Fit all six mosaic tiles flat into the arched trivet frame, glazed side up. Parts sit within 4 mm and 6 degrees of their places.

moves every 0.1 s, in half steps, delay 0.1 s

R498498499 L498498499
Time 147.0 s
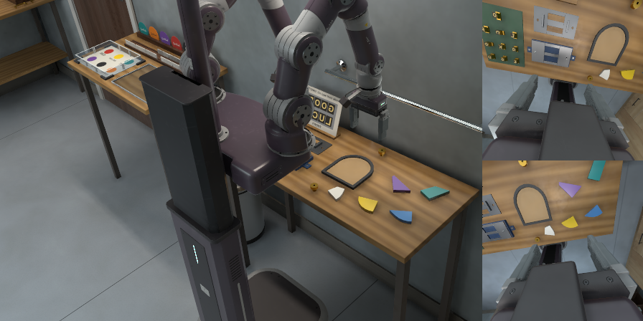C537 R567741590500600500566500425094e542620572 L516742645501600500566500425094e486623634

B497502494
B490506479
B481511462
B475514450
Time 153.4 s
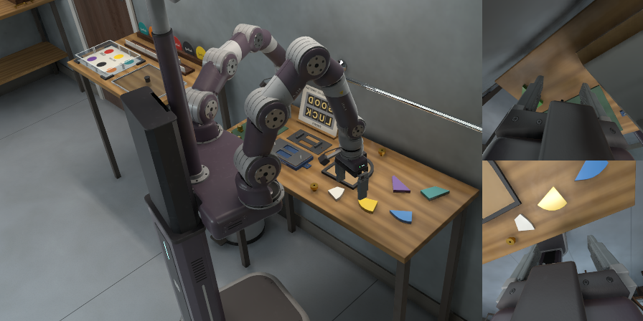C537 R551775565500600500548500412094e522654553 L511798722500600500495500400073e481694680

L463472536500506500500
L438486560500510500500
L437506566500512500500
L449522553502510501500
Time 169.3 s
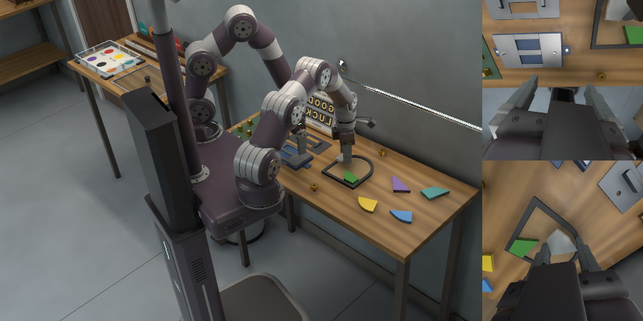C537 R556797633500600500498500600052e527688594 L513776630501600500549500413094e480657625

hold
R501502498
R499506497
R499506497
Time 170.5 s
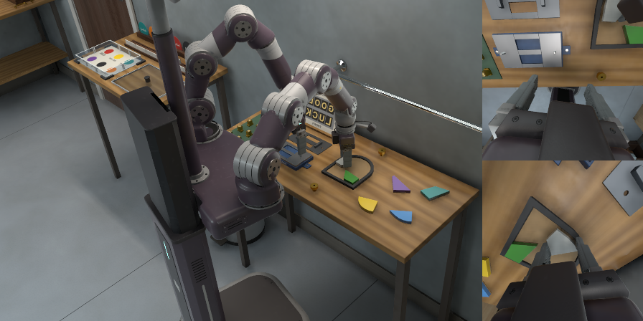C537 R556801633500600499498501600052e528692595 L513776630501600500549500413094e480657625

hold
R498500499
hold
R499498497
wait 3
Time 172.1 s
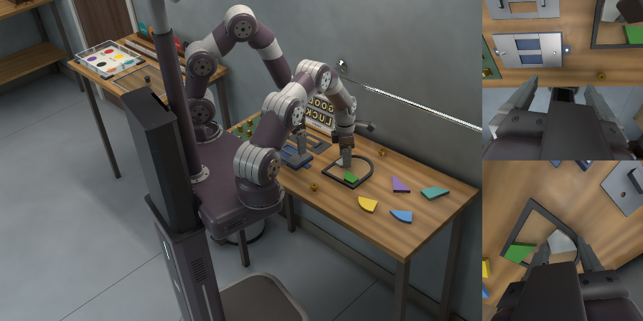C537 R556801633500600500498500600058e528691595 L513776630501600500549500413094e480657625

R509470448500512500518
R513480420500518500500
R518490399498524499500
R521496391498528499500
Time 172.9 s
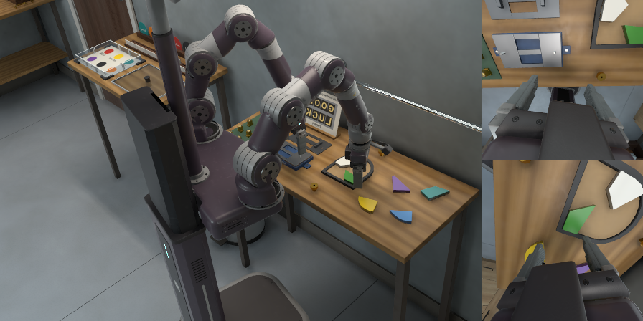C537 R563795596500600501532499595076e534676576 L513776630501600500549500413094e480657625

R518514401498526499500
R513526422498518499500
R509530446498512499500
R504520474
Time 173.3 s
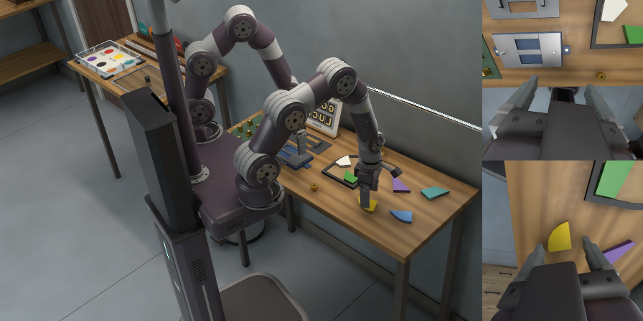C537 R567799577500600501548500588076e541677564 L513776630501600500549500413094e480657625

R501506492
hold
hold
R497510501500500500492
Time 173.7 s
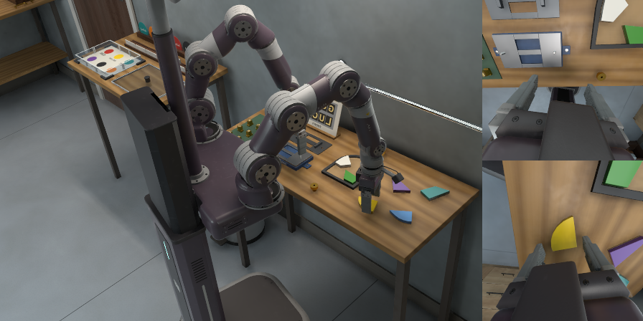C537 R568801575500600500549500587076e542678563 L513776630501600500549500413094e480657625

R497520501
R499516502
R500506500
R498500499
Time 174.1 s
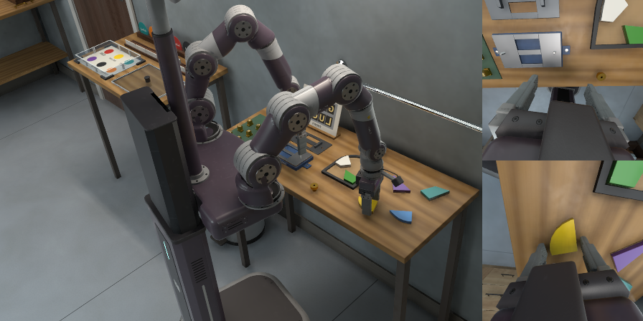C537 R568804575500600500549500587068e544681564 L513776630501600500549500413094e480657625

hold
hold
R500498500500500500478
hold
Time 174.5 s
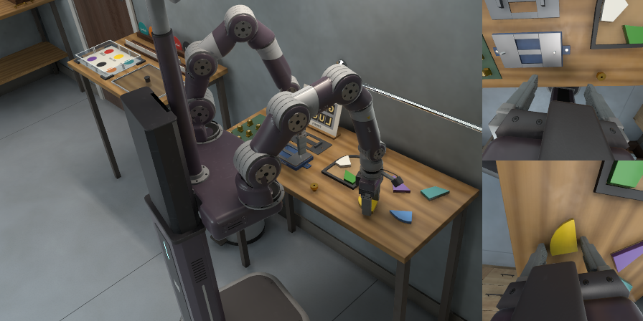C537 R567804575500600500549500587068e544681564 L513776630501600500549500413094e480657625

hold
hold
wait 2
R497472503501516498490
R497448510501534498500
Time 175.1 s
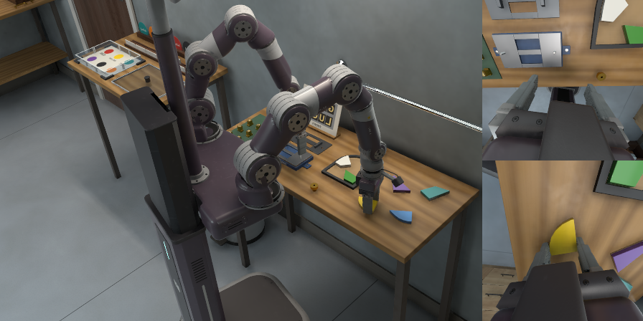C537 R568803575500600500551500586053e544681564 L513776630501600500549500413094e480657625

R494448532500556500500
R494458557499576502500
R495472568499584502500
R495486568502584501500
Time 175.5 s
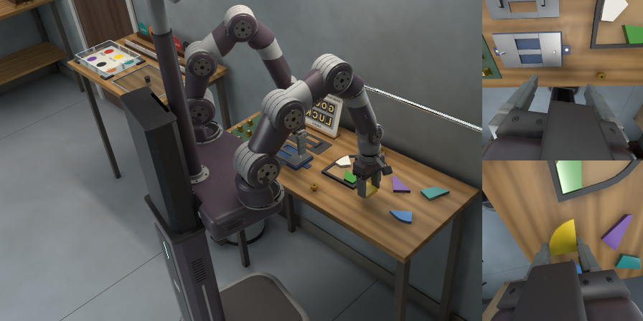C537 R567794582500600500580500560053e538674566 L513776630501600500549500413094e480657625

R494494563503586499500
R495496561503586499500
R495498559502586501500
R495498559502584501500
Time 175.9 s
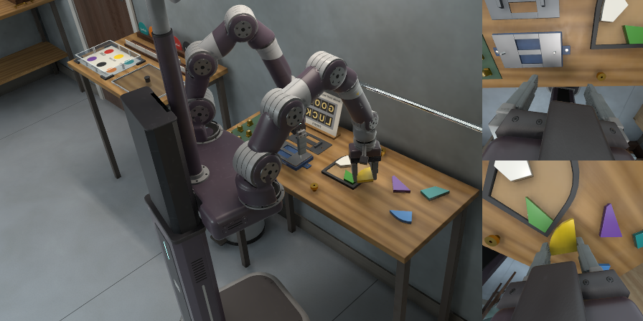C537 R566792598500600500599500490053e535676574 L513776630501600500549500413094e480657625

R495498559500584500500
R495498559500586500500
R493498561503586499500
R494498563503586499500
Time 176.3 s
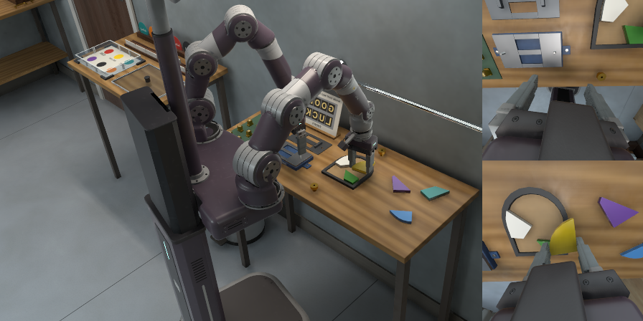C537 R565792610500600499578500437053e533680581 L513776630501600500549500413094e480657625

R495502568503584499500
R494510570503582499500
R496518564502570501500
R497524549502554501500
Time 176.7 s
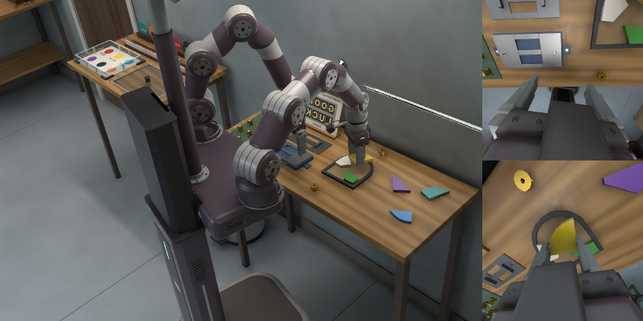C537 R564794627500600499518499402053e531686589 L513776630501600500549500413094e480657625

R498516527503530499500
R498504506501510498500
hold
hold
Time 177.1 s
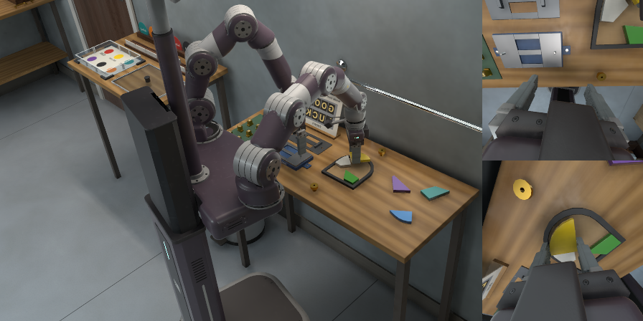C537 R564797632500600500499500400053e531692593 L513776630501600500549500413094e480657625

hold
hold
R498500499
R498504499
R500506500
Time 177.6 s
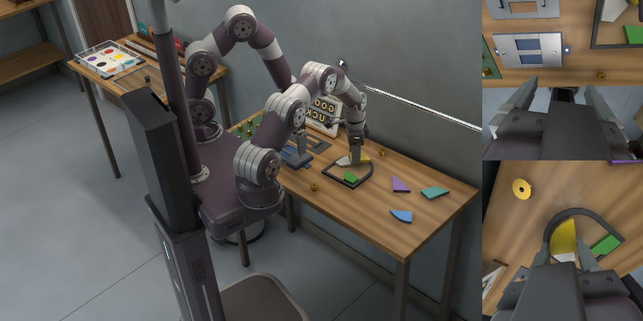C537 R564797632500600500499500400053e531692593 L513776630501600500549500413094e480657625

R500508500
R498508499
R498508499
R498506499500498500500
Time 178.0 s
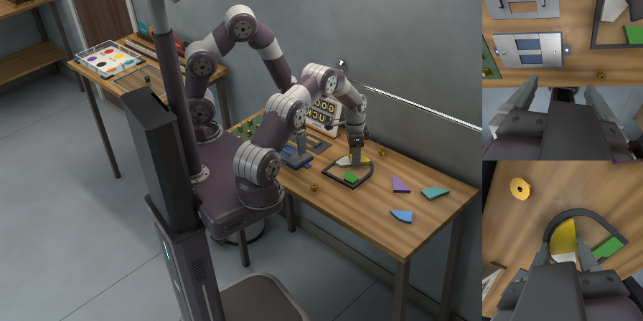C537 R564800632500600499499499400053e531694593 L513776630501600500549500413094e480657625

R497506501
R497504503502498501500
R498502508503496499500
R498502506501496498500
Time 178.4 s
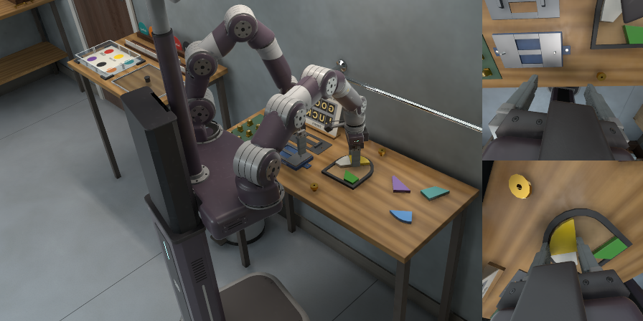C537 R564801633500600500500500400053e532695594 L513776630501600500549500413094e480657625

R497502501
hold
hold
R498500499500500500510
R498500499500500500506
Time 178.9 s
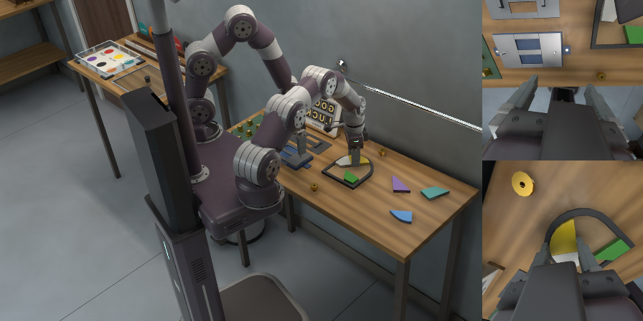C537 R563802634500600500502500400053e531696594 L513776630501600500549500413094e480657625

hold
hold
hold
hold
R499484497
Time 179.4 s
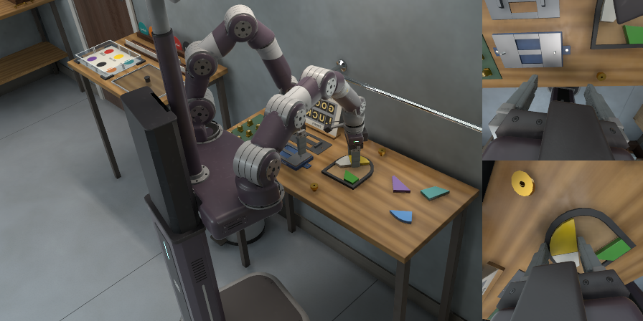C537 R563802634500600500502500400059e531696594 L513776630501600500549500413094e480657625

R504470495
R521464482500496500500
R543466464501494498506
R569478445501490496500
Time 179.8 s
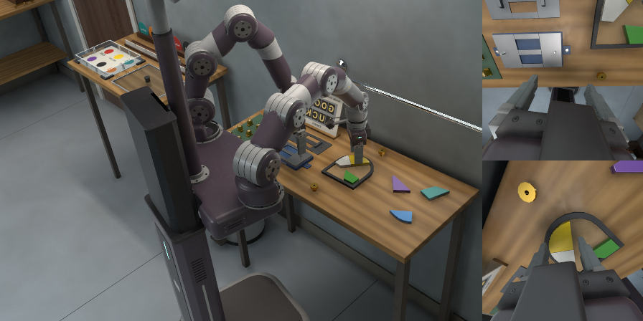C537 R567796631500600500504500400059e532692592 L513776630501600500549500413094e480657625

R586490431502486494500
R592496425500486494500
R592498425500484494500
R593498427501484492500
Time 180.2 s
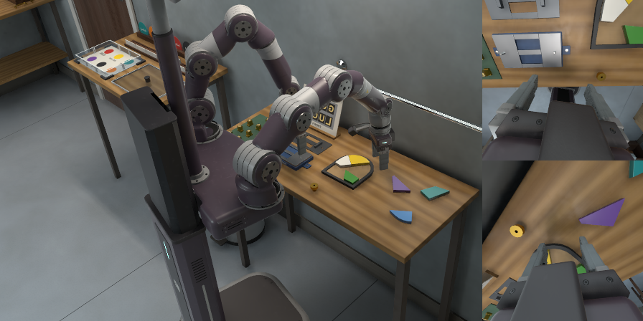C537 R586794616504600502514501401065e540691583 L513776630501600500549500413094e480657625

R591498427501484492500
R592500425501484492500
R593500427501484492500
R591504429500484494500
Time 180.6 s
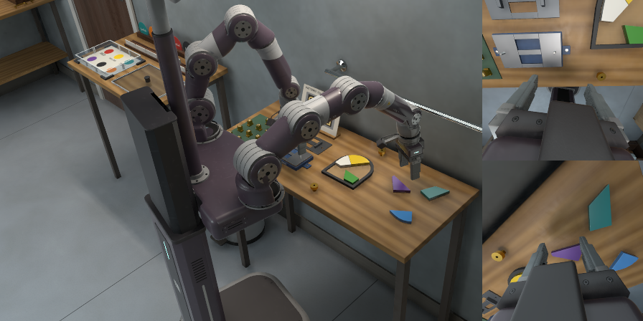C537 R607794600509600504526502404065e550696573 L513776630501600500549500413094e480657625

R585512433500486494500
R565526448500492494500
R545532464500494494500
R523522482
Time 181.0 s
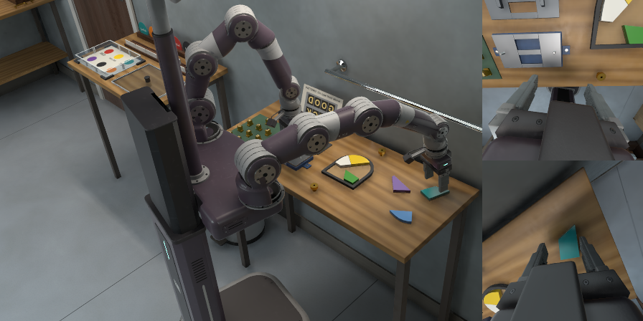C537 R623799587511599505535501406065e558708564 L513776630501600500549500413094e480657625

R504506495
hold
hold
hold
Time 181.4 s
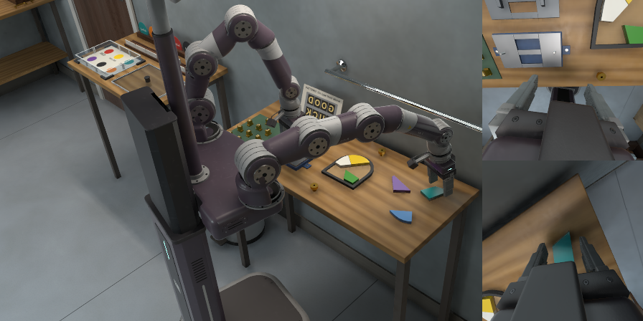C537 R625801586513599505536500407065e559712562 L513776630501600500549500413094e480657625

hold
R497498501
hold
R497498501
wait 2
R495500503
R492504504500498500492
R495510503
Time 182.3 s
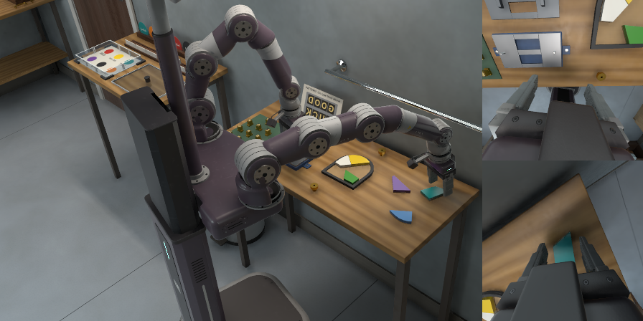C537 R625801586513599505536500407065e559713562 L513776630501600500549500413094e480657625

R497512501
R498508499
R498502499
hold
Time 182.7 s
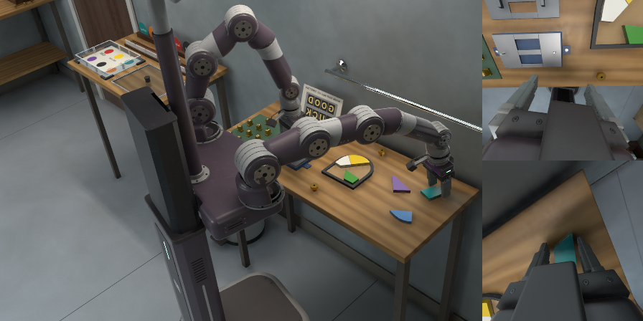C537 R625804587513599505537500407057e559715563 L513776630501600500549500413094e480657625

R497498501500500500478
hold
hold
hold
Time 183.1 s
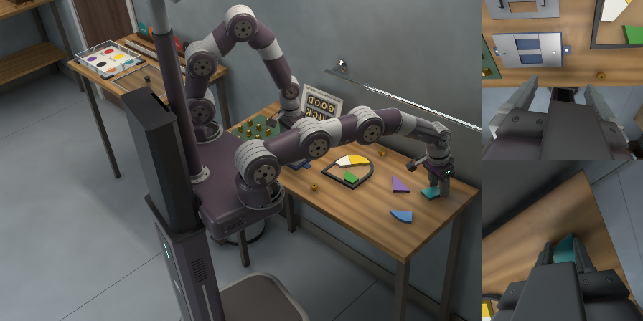C537 R625804587513599505537500407042e559715563 L513776630501600500549500413094e480657625

hold
R498498499498500499490
hold
hold
R492474499500504500500
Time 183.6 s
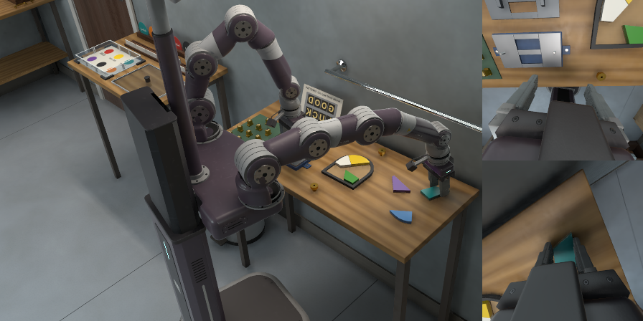C537 R625804587513599505537500407041e559715563 L513776630501600500549500413094e480657625

R480450502500512500500
R449444515501524503500
R417452528501534503500
R399468539499542502500
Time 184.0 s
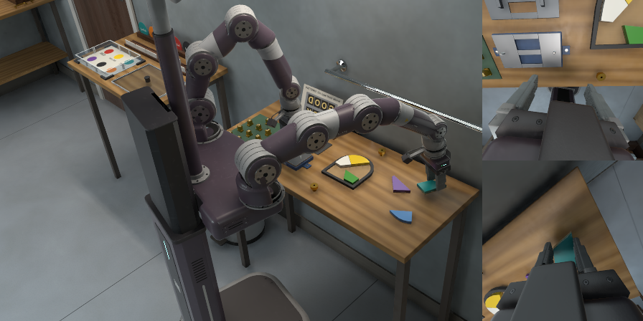C537 R622798587513599504530500405041e556703564 L513776630500600500549500413094e480657625

R393484545499548504500e457434541 Le500502500
R392496547501552504500
R390498546501556503500
R388498546499558502500
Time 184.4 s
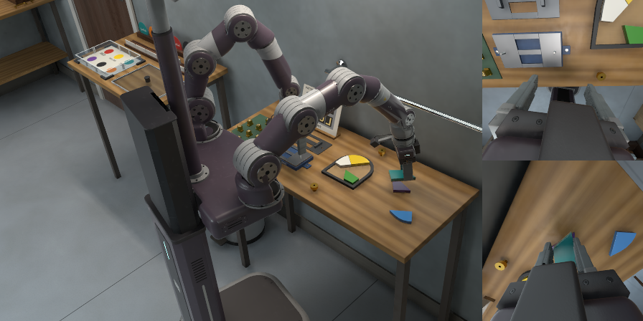C537 R597792597512599499492500400041e546687572 L513776630501600500549500413094e480657625

R390498546499556502500
R390500546499554502500
R393500545500552500500
R397502544501546498500
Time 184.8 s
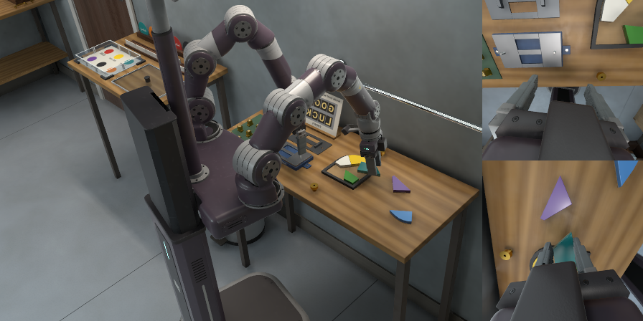C537 R573792607511599494451500413041e534681581 L513776630501600500549500413094e480657625

R402508542500540500500
R422518531500530500500
R447524521500520500500
R472516510
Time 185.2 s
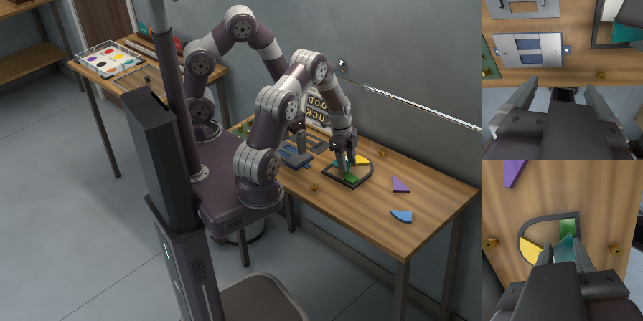C537 R553794616510599490427500431041e524680589 L513776630501600500549500413094e480657625

hold
hold
hold
hold
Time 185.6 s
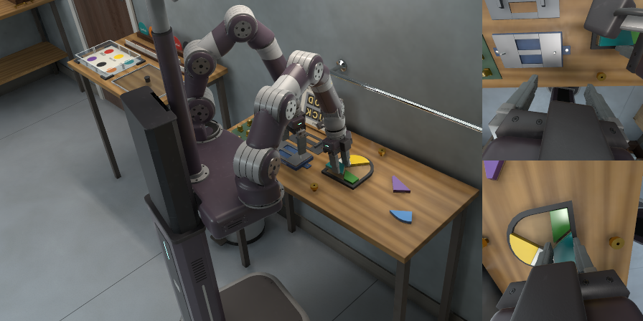C537 R550797617509599490425500434041e522681591 L513776630501600500549500413094e480657625

hold
R501498498
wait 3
R498500499
R500504500
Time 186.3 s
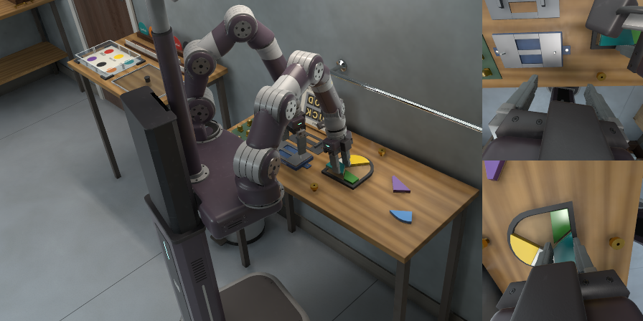C537 R550797617509599490425500434041e523681591 L513776630501600500549500413094e480657625

R500508500
R501508498
R499508497
R498508499
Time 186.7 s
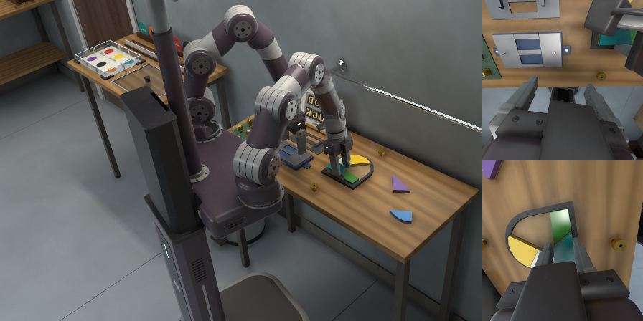C537 R550799617509599490425500434041e523683592 L513776630501600500549500413094e480657625

R498508499
R498508499
R496506499500498500500
R496504499
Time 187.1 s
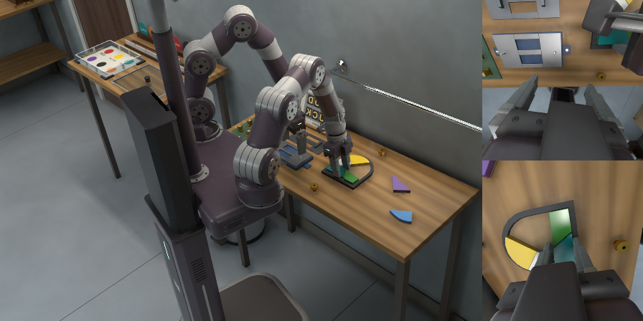C537 R550801617509599490425500434041e523684592 L513776630501600500549500413094e480657625

hold
hold
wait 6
R499498497500500500510
R499498497500500500506
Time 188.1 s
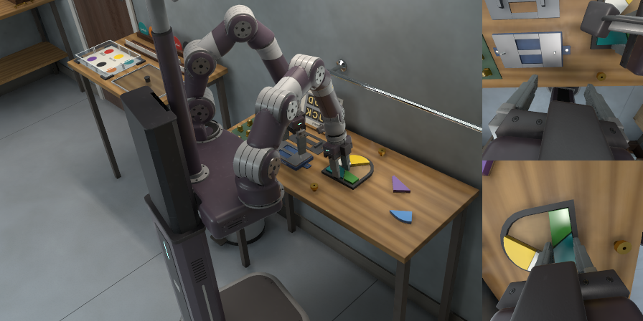C537 R550801617509599490425500434041e523685593 L513776630501600500549500413094e480657625

hold
hold
hold
hold
R497486501
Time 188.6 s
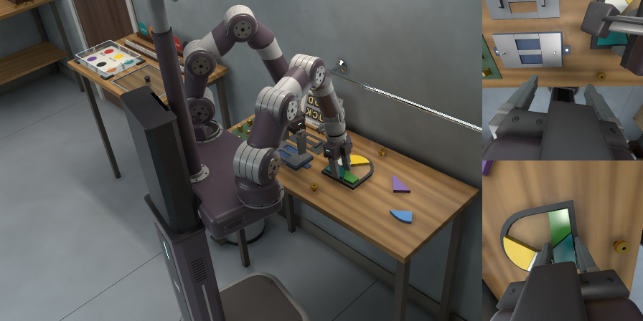C537 R550801617509599490425500434047e523685593 L513776630501600500549500413094e480657625

R499472497
R511468478500494500500
R529472457501488503521
R547482433501484504500
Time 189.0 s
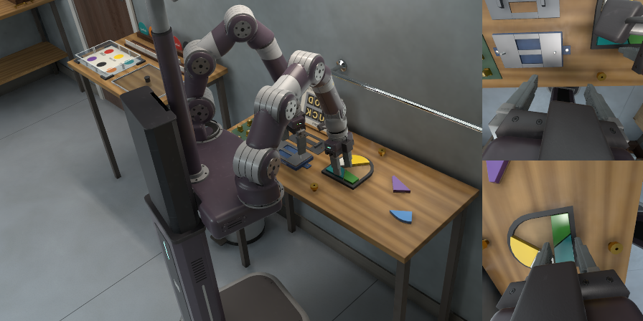C537 R551797615509599490427500432047e523681590 L513776630501600500549500413094e480657625

R559492416500478506500
R561498410502474507500
R561498409503472505500
R563498409503470505500
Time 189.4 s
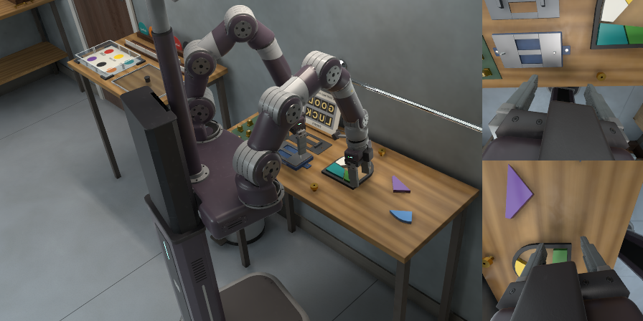C537 R565795596505600494441498420068e532677579 L513776630501600500549500413094e480657625

R563498409503470505500
R563498411503470505500
R563500411503472505500
R561506410503474503500
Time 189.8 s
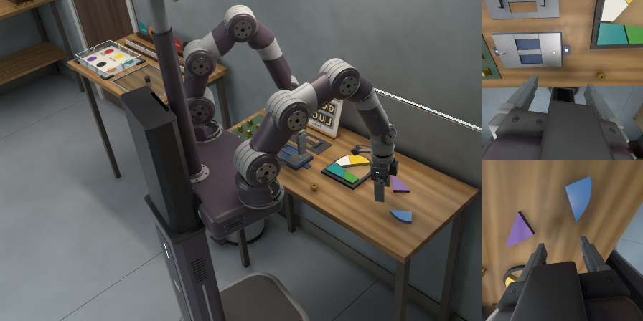C537 R579795576502600498461499408068e543677564 L513776630501600500549500413094e480657625

R556512417502478501500
R544524436501484503500
R531532457499488502500
R516522478
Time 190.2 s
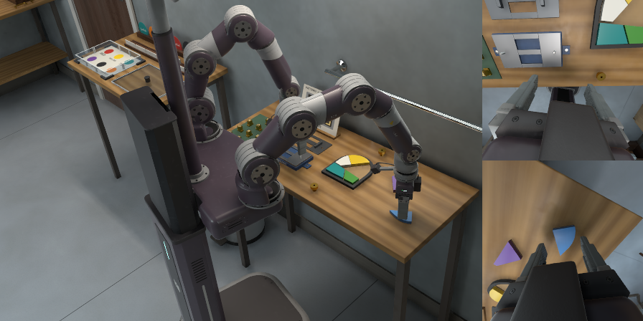C537 R591799560499600500475500403068e551683552 L513776630501600500549500413094e480657625

hold
hold
hold
hold
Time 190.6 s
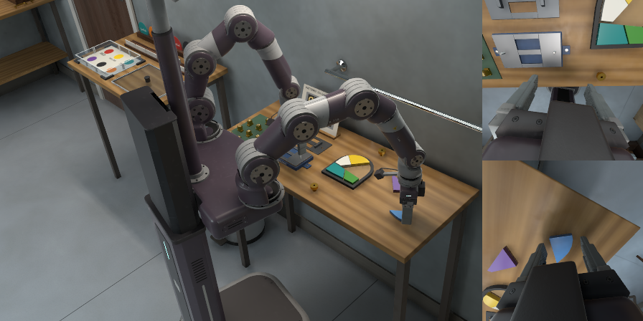C537 R592801559500600500476500403068e553686550 L513776630501600500549500413094e480657625

hold
R497510501501500498492
R497520501
R497514501
R497504501
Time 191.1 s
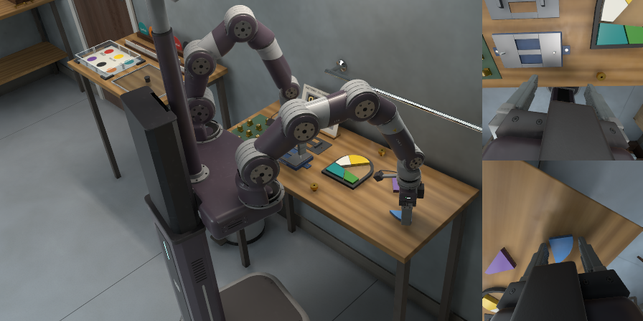C537 R592803559500600500476500403060e553688551 L513776630501600500549500413094e480657625

hold
hold
R500498500500500500478
hold
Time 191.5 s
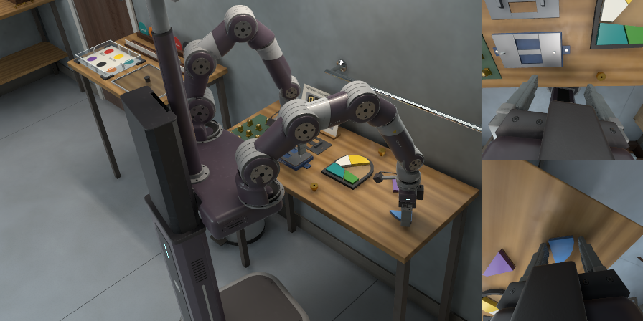C537 R592804559500600500476500403060e553688551 L513776630501600500549500413094e480657625

hold
hold
hold
R497498501500500500490
hold
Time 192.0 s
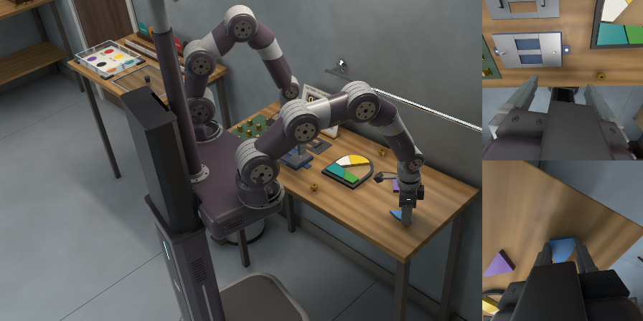C537 R592804559500600500476500403045e553688551 L513776630501600500549500413094e480657625

hold
R497476501500494500500
R493454508500482500500
R484444537500462500500
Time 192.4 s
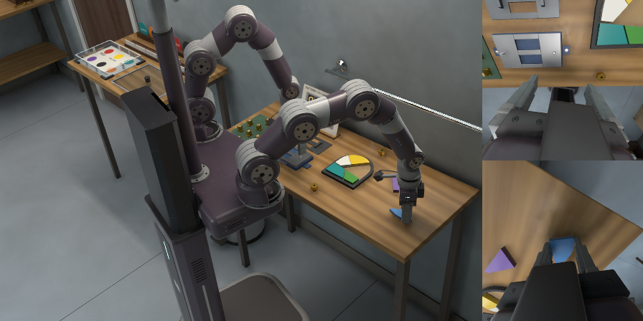C537 R592801559500600500480500402045e553687551 L513776630500600500549500413094e480657625

R474450567500444500500
R468468584499430502500
R468486591499424502500
R469496589500424500500
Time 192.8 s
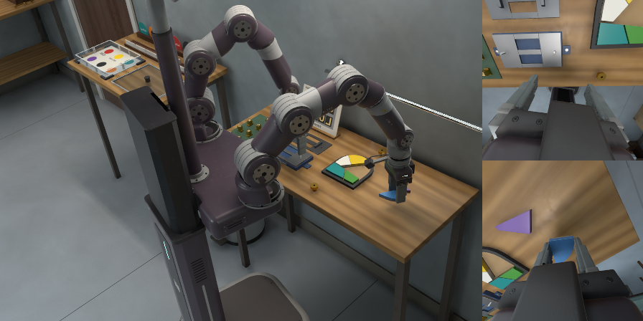C537 R586793574500600499526499403045e547679558 L513776630501600500549500413094e480657625

R468498586502422501500
R468498584501422503500
R468498584502422501500
R468498586502422501500
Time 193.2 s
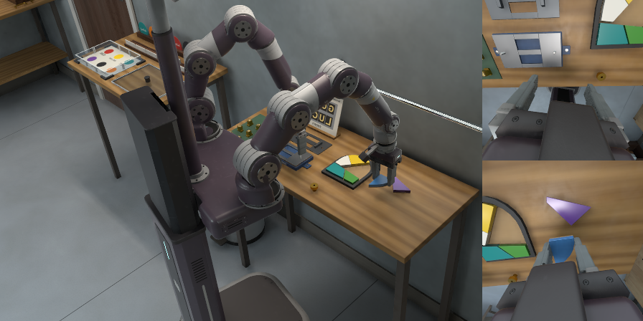C537 R580792593500600499576500435045e542680570 L513776630501600500549500413094e480657625

R468500591500424500500
R466506590500428500500
R468512586502436501500
R476518568502452501500
